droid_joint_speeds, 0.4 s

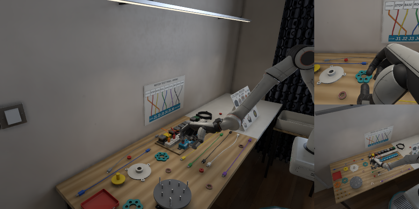R joints -27 30 119 20 -34 49, 678 336 134, 30 58 -76, 95 -27 17, 13, tips 24 42 154, 24 91 157, 9 62 105, -14 57 94, -30 55 84. Torso joints 536. Base. Camera 256 1173 717, 56 -75 -35, -80 -60 1

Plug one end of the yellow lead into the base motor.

[-0.01, 0.02, -0.02, 0.02, 0.01, -0.02, 0.91, 0.000, 0.000, 0.000, 0.000, 0.000, 0.000, 0.000, 0.000, 0.000, 0.000, 0.000, 0.000, 0.000, 0.000, 0.000, 0.000, -0.099, -0.182, 0.000]
